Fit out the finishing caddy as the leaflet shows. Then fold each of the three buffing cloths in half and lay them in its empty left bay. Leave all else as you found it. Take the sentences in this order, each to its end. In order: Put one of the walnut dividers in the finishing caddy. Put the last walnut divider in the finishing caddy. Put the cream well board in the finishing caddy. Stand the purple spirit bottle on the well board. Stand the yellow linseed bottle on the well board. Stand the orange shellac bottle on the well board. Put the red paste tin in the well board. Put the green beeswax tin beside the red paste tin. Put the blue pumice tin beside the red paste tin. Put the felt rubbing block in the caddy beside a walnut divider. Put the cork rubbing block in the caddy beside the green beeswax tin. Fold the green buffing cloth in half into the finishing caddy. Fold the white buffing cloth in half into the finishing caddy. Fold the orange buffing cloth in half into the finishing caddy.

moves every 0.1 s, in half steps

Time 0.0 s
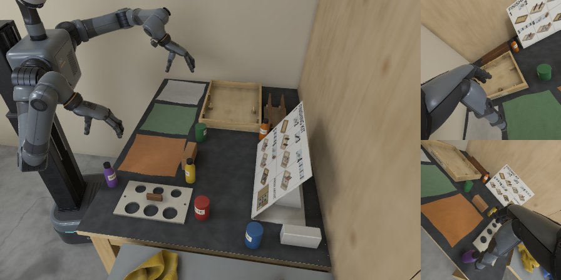C540 R404650445501600499599499511096t517487622i529606624m506607625r482607621e335676436 L464644557500600501401500490096t517513622i529394623m506393625r482393621e390607628

hold
B502500497
B507500488
B514500476
R503502499 L503502497 B521499463
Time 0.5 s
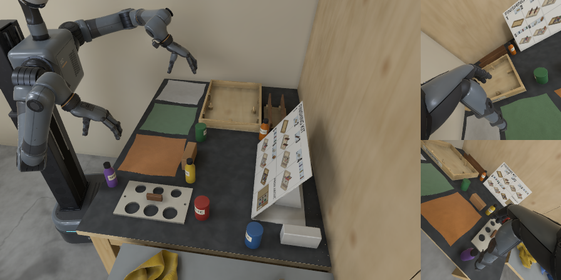C540 R403650442501600499600499506096t517487622i529606624m506607625r482607621e335676435 L468644551500600501400500494096t517513622i529394623m506393625r482393621e395607626

B528499453
R502502496 L504502495 B534498445
B538498438
L502502496 B541497432
R499500497 L499500497 B545497427
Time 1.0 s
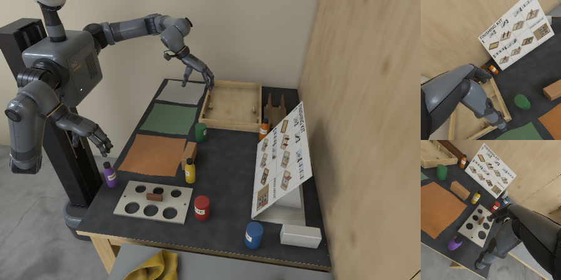C540 R399650423501600499599499483096t517487622i529606623m506607625r482607621e331676432 L488644513500600501402500517096t517513622i529394623m506393625r482393621e431607605

B547497424
B548496423
B547496422
B546496425
B544497431
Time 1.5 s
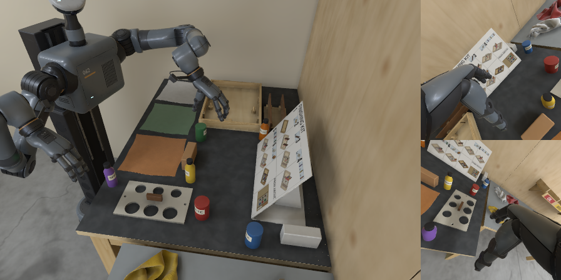C540 R388650400500600499589499455096t517487622i529606623m506607625r482607621e325676429 L499645461500600501411500545096t517513622i529394623m506393625r482393621e472607565

B540497437
B535498444
B530498452
B524499462
R498498504 L498498504 B518499471
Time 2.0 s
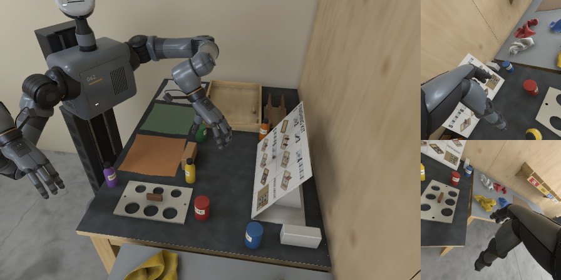C540 R378650388500600499579499439096t517487622i529606623m506607625r482607621e321676428 L498645427500600501421500561096t517513622i529394623m506393625r482393621e492607531

R501498503 L500498504 B511499483
R503498503 L501498507
hold
hold
hold
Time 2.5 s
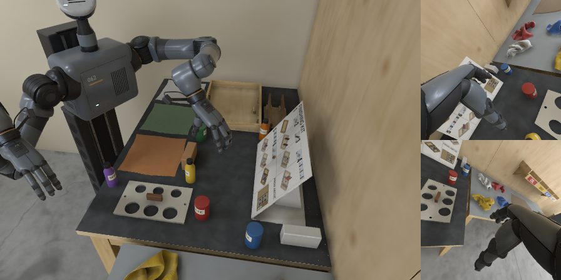C540 R377650387500600499578499438096t517487622i529606623m506607625r482607621e321676428 L498644425500600501422500562096t517513622i529394623m506393625r482393621e495607527

hold
hold
hold
hold
hold
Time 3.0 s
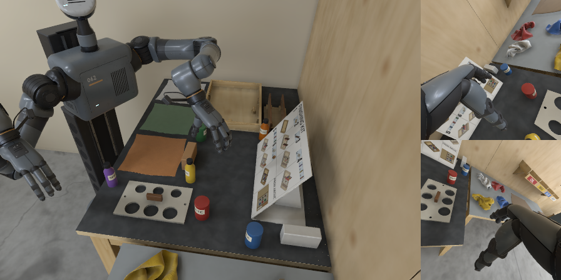C540 R377650387500600499578499438096t517487622i529606623m506607625r482607621e321676428 L498644424500600501422500563096t517513622i529394623m506393625r482393621e495607526

hold
hold
L499502502499498502500
L498504504497496507500
L495506507494494515500
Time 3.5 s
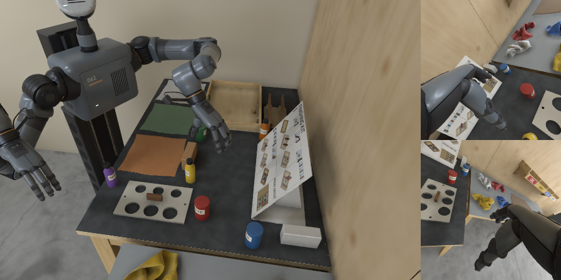C540 R377650387500600499578499437096t517487622i529606623m506607625r482607621e321676428 L497645424497600499421498561096t517513622i529394623m506393625r482393621e495608527

L494508508490490522500e506508520
L493510512487486529500e508506527
L491510516486482536500e508508532
L488508517483478543500e508514536
L488504517480472550500e508516545
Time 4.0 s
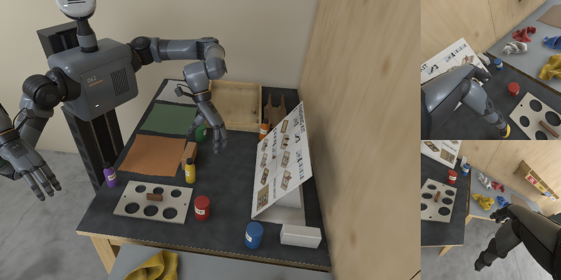C540 R377650387500600499578499437096t517487622i529606623m506607625r482607621e321676428 L493647427466592482415479549096t517513622i529394623m506393625r482393621e497610535

L490498522479466556500e508518552
L494490524479460563500e506522555
L499484526480456570500e503520563
L508476527479450576500e500514565
L518468530480444581500e495516570
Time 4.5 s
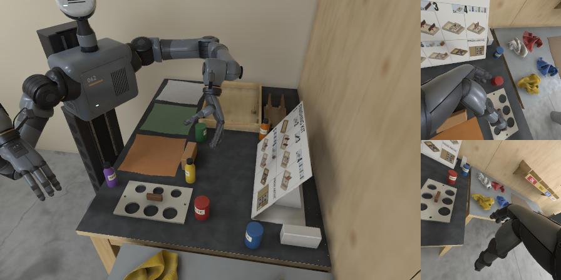C540 R377650387500600499578499437096t517487622i529606623m506607625r482607621e321676428 L492642432435551444429434523096t517513622i529394623m506393625r482393621e498615551

L533458534481438588500e490512577
L548456541484436591500e488512578
L563454545484432596500e480506579
L578456550487428599500e478500580
L594460559487426604500e472496577
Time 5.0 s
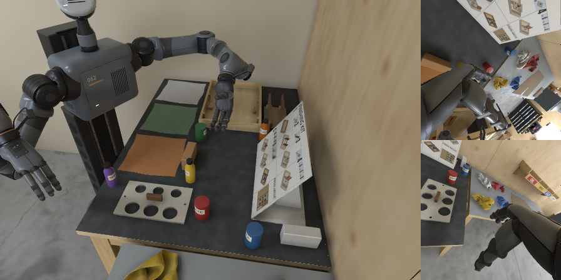C540 R377650387500600499578499437096t517487622i529606623m506607625r482607621e321676428 L510628443470491405498401510096t517513622i529394623m506393625r482393621e494617572

L605466570488424606500e468490573
L613478581487424608500e463480573
L619490592486422610500e459472567
L617504602485420609500e455466561
L611518610483420608500
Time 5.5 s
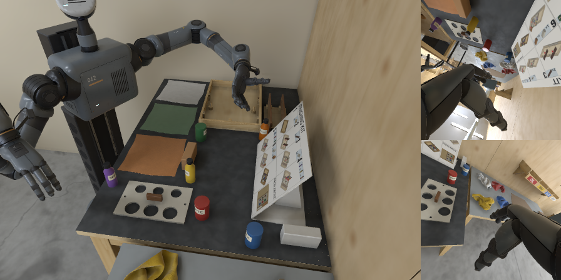C540 R377650387500600499578499437096t517487622i529606623m506607625r482607621e321676428 L543625468556492418565443550096t517513622i529394623m506393625r482393621e483611590

L602528615482420606500
L589536620479422602500
L578544626476420599500
L561548625477420592500
L544552622476420588500
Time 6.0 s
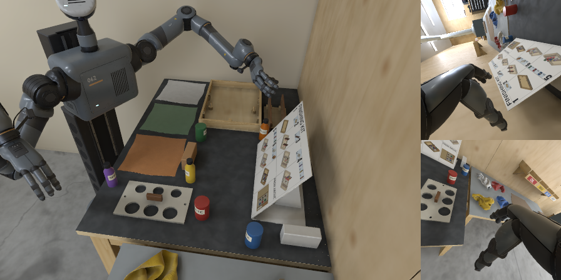C540 R377650387500600499578499437096t517487622i529606623m506607625r482607621e321676428 L565638504581550471528511595096t517513622i529394623m506393625r482393621e471598599

L531552619475420581500
L518550613476420575500
L506548605476422568500
L495546596478426560500
L487542588479430552500e476460489
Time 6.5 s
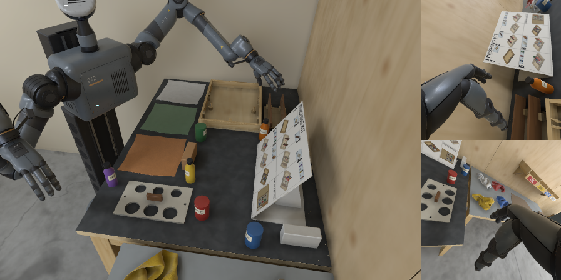C540 R377650387500600499578499437096t517487622i529606623m506607625r482607621e321676428 L566651532547588500453525584096t517513622i529394623m506393625r482393621e463582597

L482538580482432545500e480468491
L476534570485438539500e483466484
L475530561487444534500e486466478
L477524553490450528500e487472479
L477520542492456523500e491478481
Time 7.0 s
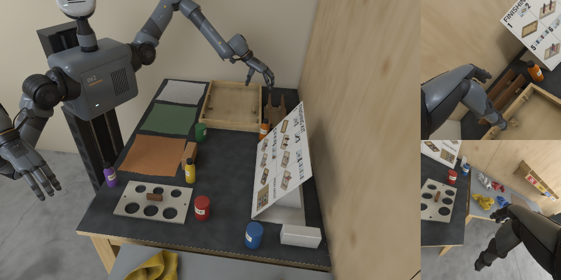C540 R377650387500600499578499437096t517487622i529606623m506607625r482607621e321676428 L558661552510599503407509536096t517513622i529394623m506393625r482393621e458574592

L480516535494464519500e492482483
L483512528496472514500e495486487
L487508519496480509500e495488491
L491506511498488505500
hold
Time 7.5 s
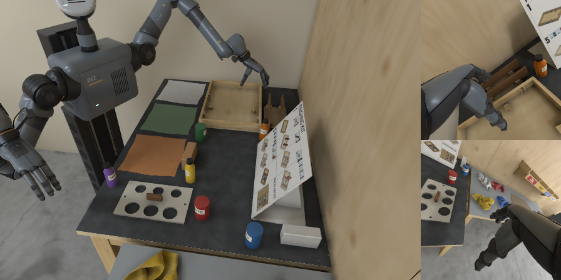C540 R377650387500600499578499437096t517487622i529606623m506607625r482607621e321676428 L554664558500600500401500516096t517513622i529394623m506393625r482393621e457570589

hold
L504502500500500500500t500499500i500501500m500501500r500501500
L509506500t500494502i499506501m500507500r501507500e508516512
L514510498t500489502i499511501m500512500r501512500
L521514498t500485501i499514501m500512500r501512500
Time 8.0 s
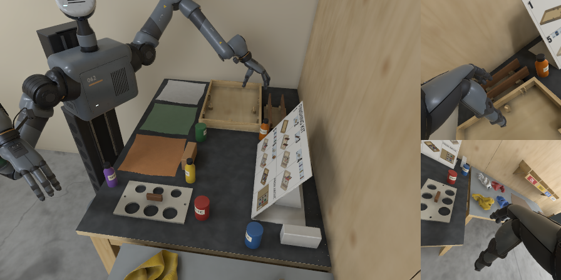C540 R377650387500600499578499437096t517487622i529606623m506607625r482607621e321676428 L556665557500600500401500516086t517505624i528403625m506402625r483402621e458573591

L525518498502498501500t500487500i499512500m500512500r501512500
L529522498t500491499i499512500m500512500r501512500
L535526496t500490500i499511500m500512500r501512500
L539530495t500487500i499512500m500512500r501512500
L542532494t500487500i499511500m500512500r501511500
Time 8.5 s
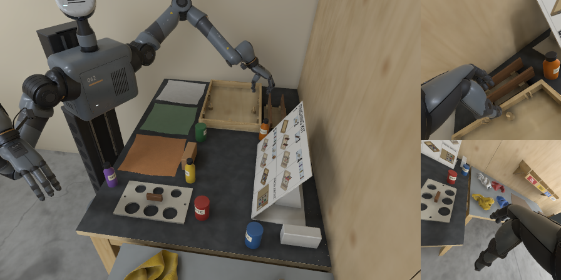C540 R377650387500600499578499437096t517487622i529606623m506607625r482607621e321676428 L564671557499600501401499515053t517489624i527420625m506418625r484419621e466585596

L542532494500498500500t500494500i500503500m500501500r500505500
L541530496t500502500i500502500m500501500
L537528496t500498500i500502500m500503500r500502500
L533528495t500493499i500506499m500504499
L528528495500500500500t501481497i499511498m500506499
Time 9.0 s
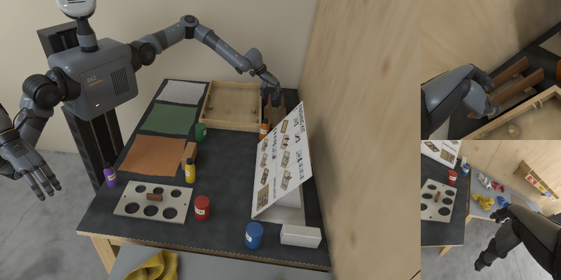C540 R377650387500600499578499437096t517487622i529606623m506607625r482607621e321676428 L575680556499600501401499514038t517481624i526427625m506426624r485426621e473608600

L519528495t499500500i500501500m500501500
L512526499t500504501i500496501
L504524500
L503522499
L501520498t500501500
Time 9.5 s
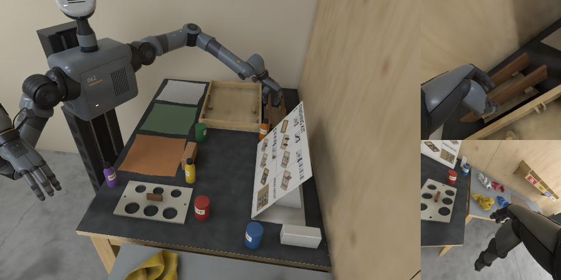C540 R377650387500600499578499437096t517487622i529606623m506607625r482607621e321676428 L578687555499600501401499514036t517479624i526427625m506427624r485426621e476618599

L500516500
L500512500500498500500
L500510500
hold
hold
hold
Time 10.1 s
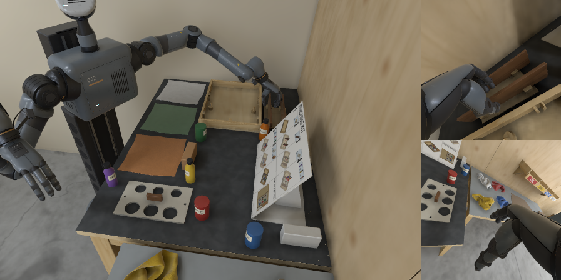C540 R377650387500600499578499437096t517487622i529606623m506607625r482607621e321676428 L578690555499600501401499513036t517480624i526427625m506427624r485426621e476620599

L500506500500502500500
L503514499
L504522495501504498500
L505526493
L503526497499502497500
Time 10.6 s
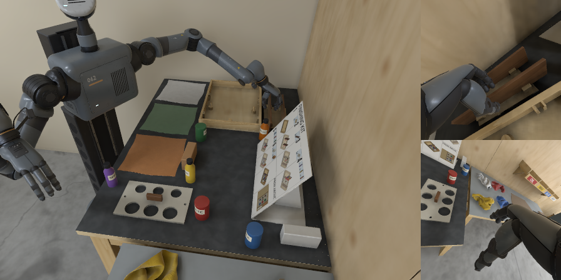C540 R377650387500600499578499437096t517487622i529606623m506607625r482607621e321676428 L579695554500600501401500516036t517480624i526427625m506427624r485426621e477624598

L500524500
L499518502
L500514500
hold
L500502500
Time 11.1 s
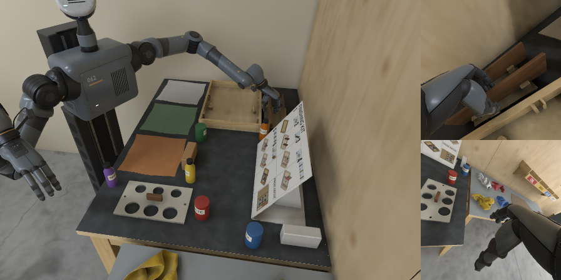C540 R377650387500600499578499437096t517487622i529606623m506607625r482607621e321676428 L579699554500600500401500516036t517480624i526427625m506427624r485426621e477627598

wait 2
Lt500495500i499506500m500505500r500505500
hold
Lt500495500i499506500m500505500r500505500
Lt500496500i499506500m500505500r500505500
Lt500496500i499506500m500505500r500505500
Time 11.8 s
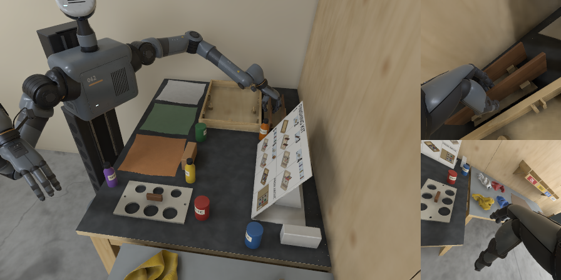C540 R377650387500600499578499437096t517487622i529606623m506607625r482607621e321676428 L579699554501600500401500516024t517474624i525434625m506433624r486432621e477627598

Lt500496500i499506500m500505500r500505500
Lt500496500i499507500m500505500r500505500
Lt500495500i499507500m500505500r500505500
Lt500495500i499507499m500505500r500505500
Lt500495500i499507499m500505500r500506500
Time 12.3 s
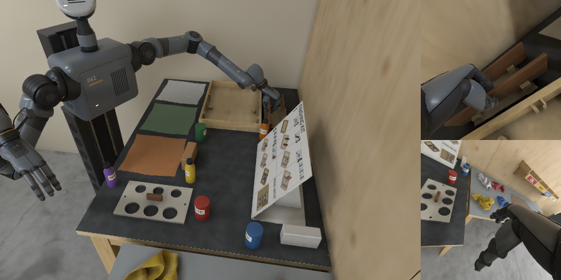C540 R377650387500600499578499437096t517487622i529606623m506607625r482607621e321676428 L579699554501600500401500516009t517468624i524444625m506441625r486440621e477627598

Lt500495500i500502500m500505500r500506500
Lt500500499m500505500r501506500
Lt500501499i500501499m500505500r500505500
Lt501488496i499509497m500502498r500502499
Lt502475492i499513495m500503497r500503499
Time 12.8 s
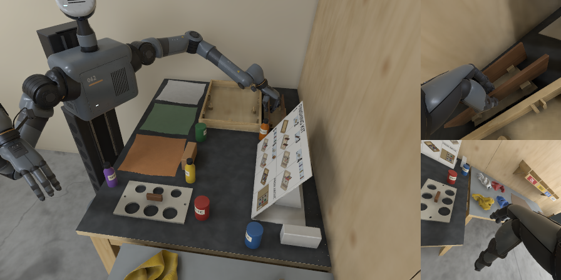C540 R377650387500600499578499437096t517487622i529606623m506607625r482607621e321676428 L579699554501600500401501516005t517468624i524447625m506446625r487447622e477627598

Lt504467487i499517493m500505496r500504498
Lt504470488i499518492
Lm500507497
Lr500506497
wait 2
L500490500
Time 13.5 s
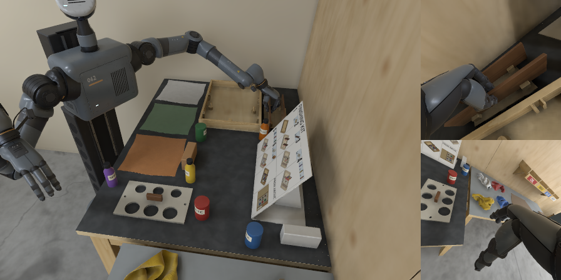C540 R377650387500600499578499437096t517487622i529606623m506607625r482607621e321676428 L579699554501600500401501516002t517465624i524446625m506445624r487446621e477627598

L500480500
L500464500
L498454499
L498438499502500501500
L497432501
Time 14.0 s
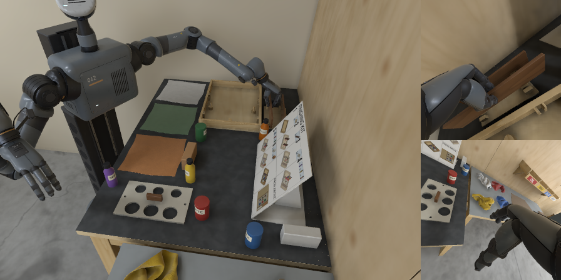C540 R377650387500600499578499437096t517487622i529606623m506607625r482607621e321676428 L579689554500600501401500516002t517464624i524446625m506446624r487447621e476620599

L493436506500508500500
L487446514500514500500
L478466521499524502500i498519491r500504498
L472484525499530502500
L471494526500534500500
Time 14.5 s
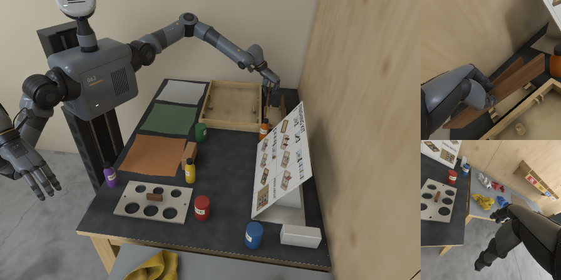C540 R377650387500600499578499437096t517487622i529606623m506607625r482607621e321676428 L574677558500600501405500532002t517464624i524446625m506446624r487447621e472604600

L470496528500534500500
L470496528500534500500
L470496528502534501500
L468496527501534503500
L468496527499534502500
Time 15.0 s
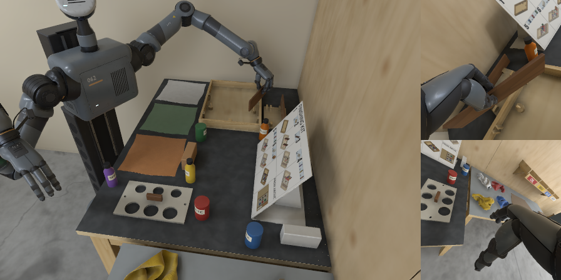C540 R377650387500600499578499437096t517487622i529606623m506607625r482607621e321676428 L567676565500600502418499558002t517464624i524446625m506446624r487447621e469592598

L468496527500536500500
L466496527499536502500
L466498527499536502500
L465500526499536502500
L462500527500536500500
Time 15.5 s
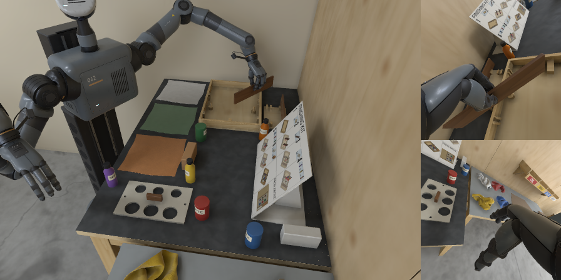C540 R377650387500600499578499437096t517487622i529606623m506607625r482607621e321676428 L557676573500600501444499583002t517464624i524446625m506446624r487447621e467590598

L461500529500536500500
L461502529501534503500
L462504527501534503500
L460504526500536500500
L459504528500536500500
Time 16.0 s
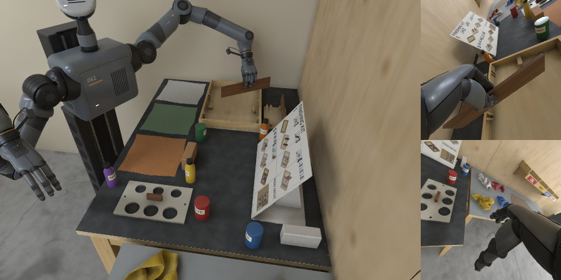C540 R377650387500600499578499437096t517487622i529606623m506607625r482607621e321676428 L547676581501600501474499597002t517464624i524446625m506446624r487447621e465591601

L461502529502534501500
L464502528501532503500
L467502525499530502500
L468504523500528500500
L471504520502524501500
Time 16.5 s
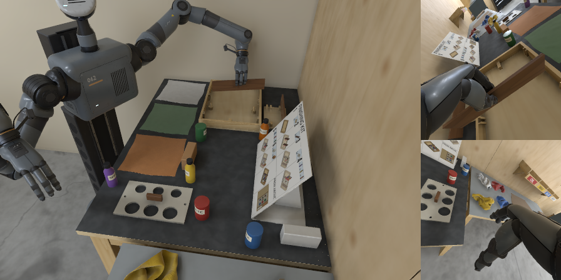C540 R377650387500600499578499437096t517487622i529606623m506607625r482607621e321676428 L537677588501600501504499600002t517464624i524446625m506446624r487447621e464591602

L475506517502520501500
L484514512500514500500
L490522507500508500500
L497528503
L500530500t505472488i498520491m500506497r500503499
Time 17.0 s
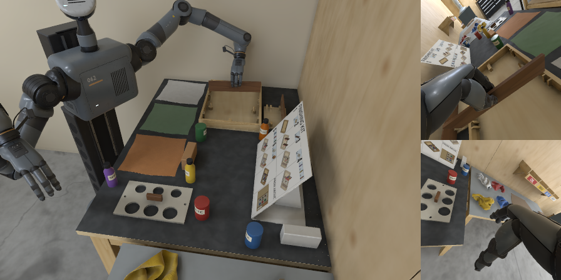C540 R377650387500600499578499437096t517487622i529606623m506607625r482607621e321676428 L533682591500600501515499599002t517464624i524446625m506446624r487447621e465593602

L500522500
L498514499
L500508500
L500502500
hold
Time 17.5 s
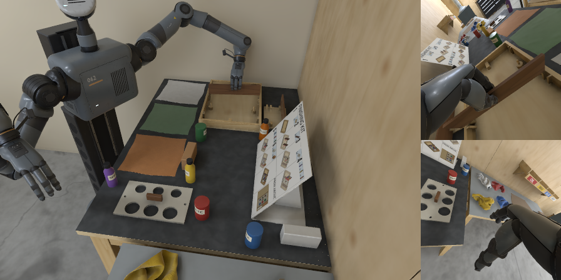C540 R377650387500600499578499437096t517487622i529606623m506607625r482607621e321676428 L533686591500600501515499599002t517464624i524446625m506446624r487446621e466594602

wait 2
L500500500500502500500
L500502500501502503500
L500504500501502503500
L500504500502504501500
L500504500504504502500
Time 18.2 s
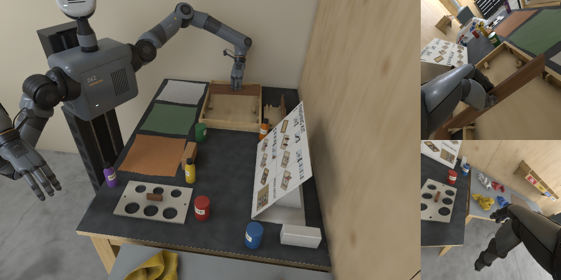C540 R377650387500600499578499437096t517487622i529606623m506607625r482607621e321676428 L533686591499600502517498599002t517464624i524446625m506446624r487446621e467595601

L498504499503504503500
L500504500
L500504500501502503500
hold
L500500500502502501500
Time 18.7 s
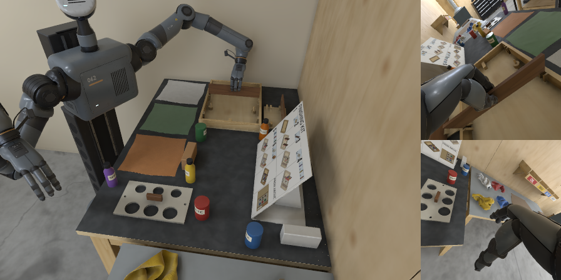C540 R377650387500600499578499437096t517487622i529606623m506607625r482607621e321676428 L533688591497600504519497598002t517464624i524446625m506446624r487446621e468597601

hold
hold
L500500500
L500504500
L500508500i498521490m500505498r500504498
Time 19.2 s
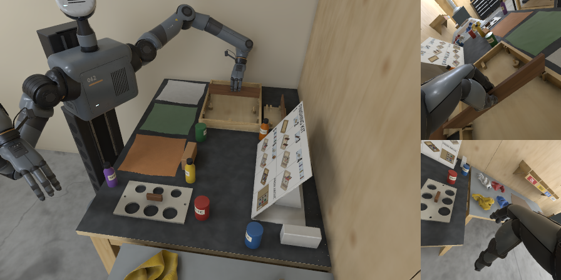C540 R377650387500600499578499437096t517487622i529606623m506607625r482607621e321676428 L533688591497600504520497598002t517464624i524446625m506446624r487446621e469597601

L500510500501500498500
L500510500
L498508499
L498506499
hold
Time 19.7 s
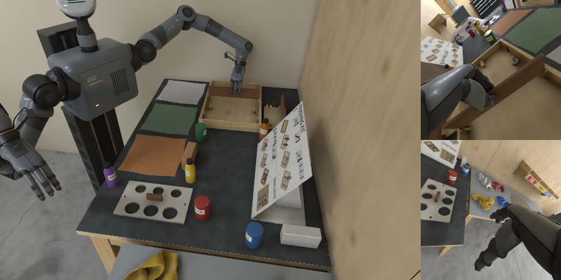C540 R377650387500600499578499437096t517487622i529606623m506607625r482607621e321676428 L533691591497600505520496598002t517464624i524446625m506446624r487447621e469598601

L500500500
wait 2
L500502500
L500506500
L500508500
L500508500
L500510500
